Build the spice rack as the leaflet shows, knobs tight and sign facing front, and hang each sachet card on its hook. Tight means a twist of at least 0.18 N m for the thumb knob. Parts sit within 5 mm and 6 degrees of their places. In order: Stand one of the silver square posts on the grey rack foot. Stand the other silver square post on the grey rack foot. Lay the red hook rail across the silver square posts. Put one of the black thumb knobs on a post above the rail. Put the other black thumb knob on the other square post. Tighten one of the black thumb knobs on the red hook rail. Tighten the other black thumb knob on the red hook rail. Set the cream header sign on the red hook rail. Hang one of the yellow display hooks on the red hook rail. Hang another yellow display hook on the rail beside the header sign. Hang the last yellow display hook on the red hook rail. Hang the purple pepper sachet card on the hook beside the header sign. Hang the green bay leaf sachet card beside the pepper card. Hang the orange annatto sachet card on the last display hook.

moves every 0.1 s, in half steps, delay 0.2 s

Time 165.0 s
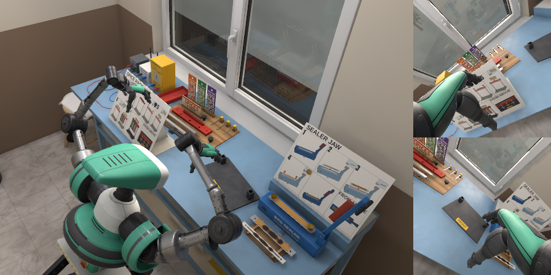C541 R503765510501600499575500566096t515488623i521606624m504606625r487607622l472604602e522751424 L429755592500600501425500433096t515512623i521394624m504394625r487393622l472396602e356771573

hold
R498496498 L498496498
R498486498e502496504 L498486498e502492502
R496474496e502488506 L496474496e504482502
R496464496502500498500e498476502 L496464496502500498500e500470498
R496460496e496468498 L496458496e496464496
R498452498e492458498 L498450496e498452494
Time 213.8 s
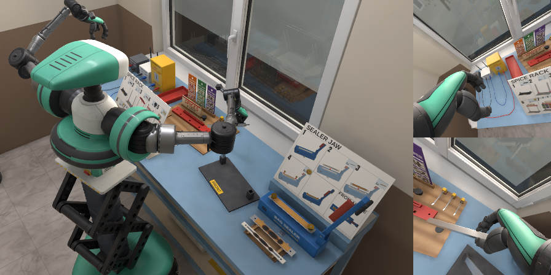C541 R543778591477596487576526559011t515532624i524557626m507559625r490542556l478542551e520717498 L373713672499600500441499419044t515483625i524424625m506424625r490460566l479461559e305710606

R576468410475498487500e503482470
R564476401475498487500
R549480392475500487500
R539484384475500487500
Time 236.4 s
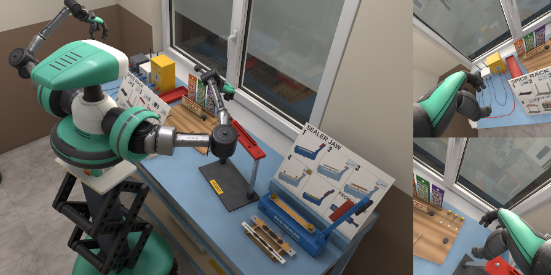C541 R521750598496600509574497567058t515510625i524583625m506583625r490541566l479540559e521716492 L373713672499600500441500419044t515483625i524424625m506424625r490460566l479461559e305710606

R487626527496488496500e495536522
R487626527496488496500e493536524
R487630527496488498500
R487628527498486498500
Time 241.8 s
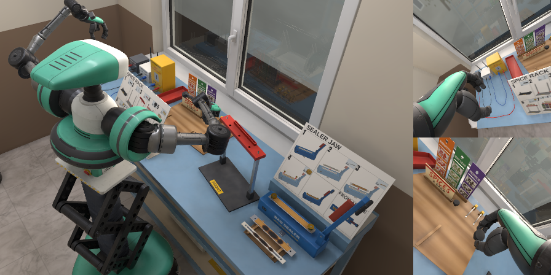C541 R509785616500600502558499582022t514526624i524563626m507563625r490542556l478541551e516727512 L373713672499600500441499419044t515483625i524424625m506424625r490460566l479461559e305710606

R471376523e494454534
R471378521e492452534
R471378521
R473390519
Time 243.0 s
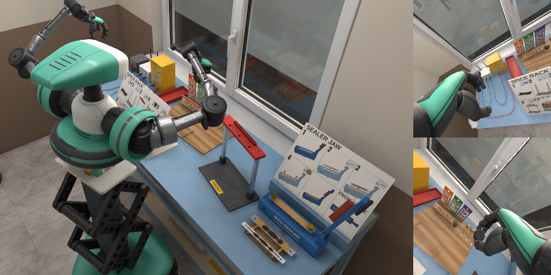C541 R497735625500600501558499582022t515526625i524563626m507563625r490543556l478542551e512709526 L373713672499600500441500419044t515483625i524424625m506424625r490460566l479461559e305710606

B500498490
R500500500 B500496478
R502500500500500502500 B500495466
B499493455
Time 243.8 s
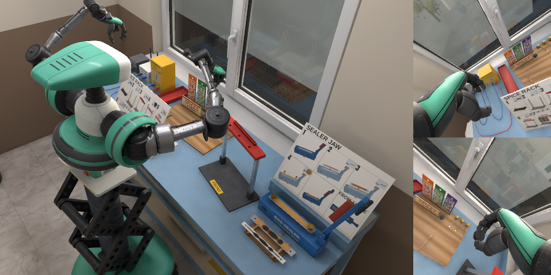C541 R517735603500600501571499570022t515526625i524563626m507563625r490543556l478542551e514709503 L403713672499600500428500431044t515483625i524424625m506424625r490460566l479461559e325710619

B498487418
B498487417
B498487416
B498487418
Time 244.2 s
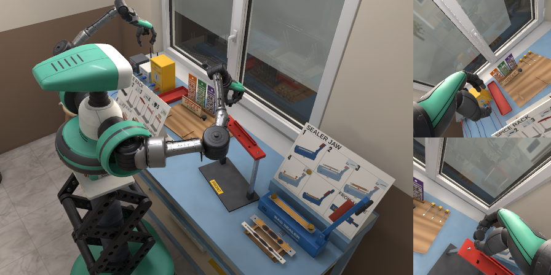C541 R537735570500600502585499552022t515526625i524563626m507563625r490543556l478542551e512709473 L442713663499600501414499449044t515483625i524424625m506424625r490460566l479461559e353710629

B499488422
B499489428
B499490434
B499491443
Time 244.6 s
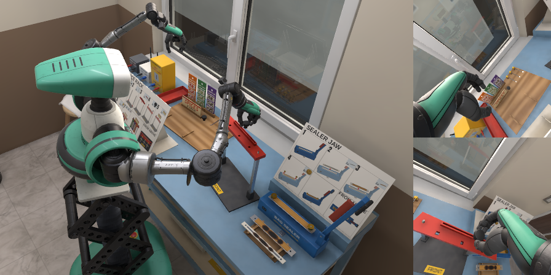C541 R549735535500600502595499532022t515526625i524563626m507563625r490543556l478542551e503709446 L476713646499600501405499469044t515483625i524424625m506424625r490460566l479461559e382710633

B499493453
B499495464
B500497476
B500498488
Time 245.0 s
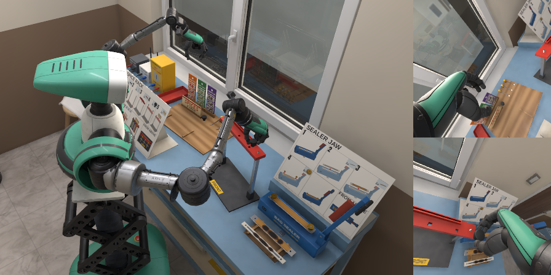C541 R552735511500600502598499519022t515526625i524563626m507563625r490543556l478542551e494709430 L496713631499600501402499483044t515483625i524424625m506424625r490460566l479461559e401710631

hold
hold
hold
hold
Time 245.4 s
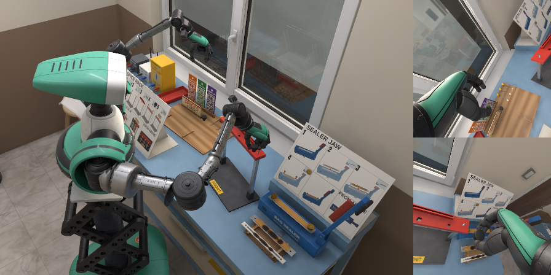C541 R552735508500600502599499517022t515526625i524563626m507563625r490543556l478542551e492709427 L498713629499600501401499485044t515483625i524424625m506424625r490460566l479461559e404710631

hold
R502500502500492500500
R502500504500482500500
R504502506500468500500
R506502510500454500500t504516496m499494498
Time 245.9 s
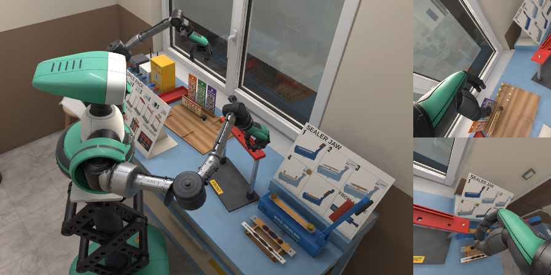C541 R552735508500600501598499520022t515526625i524563626m507563625r490543556l478542551e492709427 L498713629499600501401500485044t515483625i524424625m506424625r490460566l479461559e404710631

R511504512500442500500
R513502515502434500500
R513504515502430502500
R511502518502430500500
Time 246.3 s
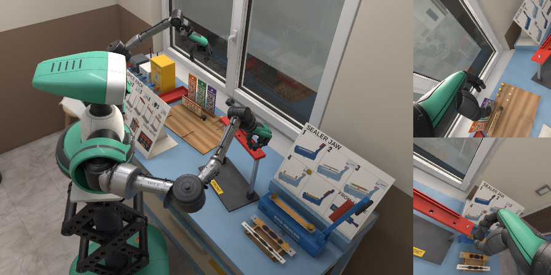C541 R554735510500600501586500552022t516526625i524563626m506563625r490543556l478542551e492712426 L498713629499600501401500485044t515483625i524424625m506424625r490460566l479461559e403710631

R511504518502430500500t501516496i499489496m500496499
R511504518502430500500
R511504516500430500500
R511504516500432500500
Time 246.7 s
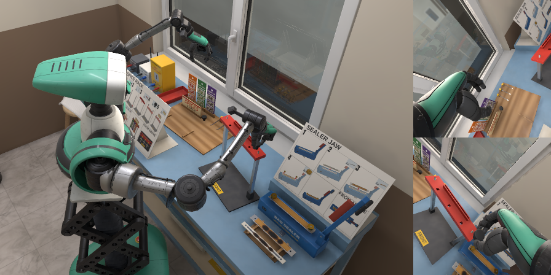C541 R556736514498600502551500586022t516526625i524563626m506563625r490543556l478542551e494715433 L498713629499600501401500485044t515483625i524424625m506424625r490460566l479461559e403710631

R511506516502434500500
R511510516502438500500
R509514512500450498500
R504518510500464498500
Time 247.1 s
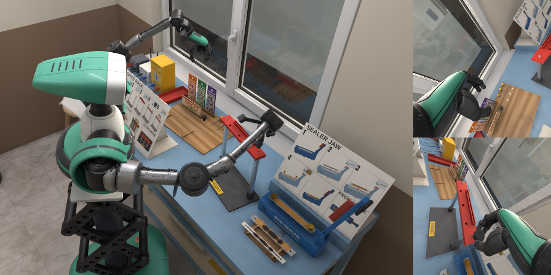C541 R558737517497600501506499600022t515526625i525563626m506563625r490543556l478542551e495711450 L498713629499600501401500485044t515483625i524424625m506424625r490460566l479461559e404710631

R502520504500480498500
R500516500
R500510496498498500500
hold
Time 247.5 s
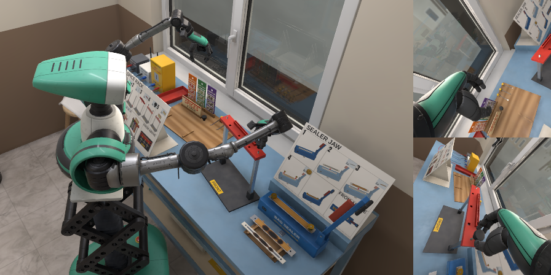C541 R559741519498600501483499599022t515526625i525563626m506563625r490543556l478542551e494708461 L498713630499600501401500485044t515483625i524424625m506424625r490460566l479461559e404710631

hold
hold
hold
hold
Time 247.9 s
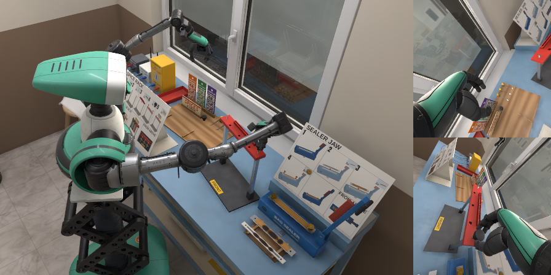C541 R559742519497600500483499598022t515526625i525563626m506563625r490543556l478542551e494708462 L498713629499600501401500485044t515483625i524424625m506424625r490460566l479461559e404710631

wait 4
R500498498
hold
hold
R500500500
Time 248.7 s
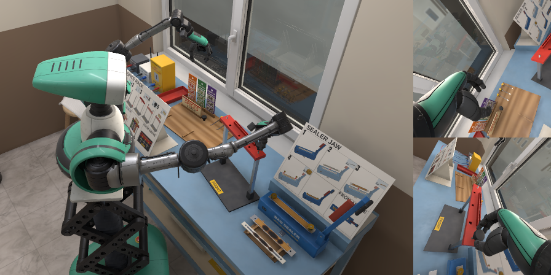C541 R559742519497600500483499599022t515526625i525563626m506563625r490543556l478542551e494708462 L498713629499600501401500485044t515483625i524424625m506424625r490460566l479461559e404710631

hold
R500502500
R500504500502500498500
R500508502502500496500
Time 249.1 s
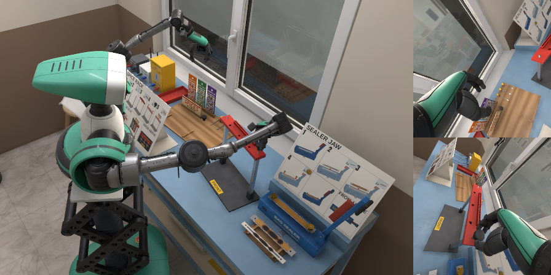C541 R560742519497600500483499599022t515526625i525563626m506563625r490543556l478542551e494708462 L498713629499600501401500485044t515483625i524424625m506424625r490460566l479461559e404710631

R500510502502500496500
R500512502502500496500
R498512500
R498510500
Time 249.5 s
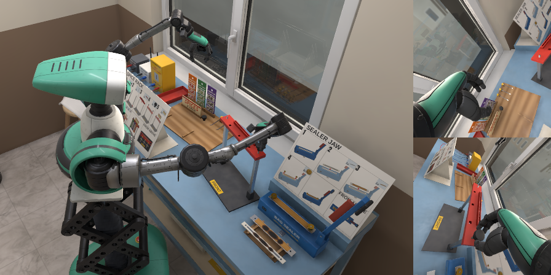C541 R560743519500600501483499599022t515526625i525563626m506563625r490543556l478542551e495711458 L498713629499600501401500485044t515483625i524424625m506424625r490460566l479461559e404710631

R500510500502500500500
R500510500
R500510500
R500508500
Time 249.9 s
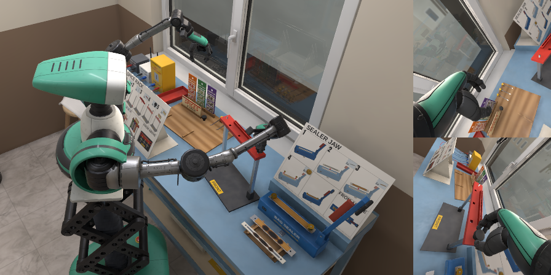C541 R560746519500600502483498598022t515526625i525563626m506563625r490543556l478542551e495713457 L498713629499600501401500485044t515483625i524424625m506424625r490460566l479461559e404710631

R500506500
hold
hold
R500500500
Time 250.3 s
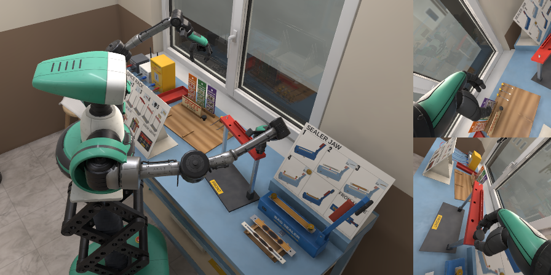C541 R560747519500600502483498598022t515526625i525563626m506563625r490543556l478542551e495714457 L498713629499600501401500485044t515483625i524424625m506424625r490460566l479461559e404710631

Rt504516496i497489497m500495498
hold
hold
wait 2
L502512504
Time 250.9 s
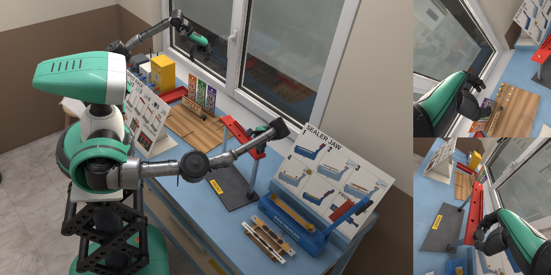C541 R560747519500600502483498598022t515526625i524563626m506563625r490543556l478542551e495714457 L498713629499600501401500485044t515483625i524424625m506424625r490460566l479461559e404710631

L502528508
L505554516
L509578522
L511600530
L512614534
